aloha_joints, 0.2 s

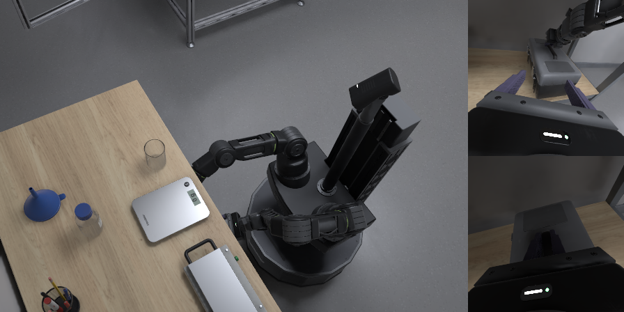R joints 11 72 11 57 -117 12 88, 857 -218 446, 80 0 -60, -1 -100 -1, 22. L joints -16 58 13 131 15 -73 149, 516 -90 495, 86 -34 -38, -36 -93 0, 96. Torso joints 185. Camera 890 469 2283, -32 -40 -86, -85 52 8
[-0.276, 1.018, 0.235, 2.284, 0.267, -1.274, 2.604, 0.87, 0.200, 1.255, 0.191, 0.992, -2.042, 0.215, 1.542, 0.20, 0.185]

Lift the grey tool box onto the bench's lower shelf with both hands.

[-0.276, 1.018, 0.235, 2.284, 0.267, -1.274, 2.604, 0.87, 0.204, 1.262, 0.200, 0.980, -2.065, 0.217, 1.552, 0.00, 0.185]
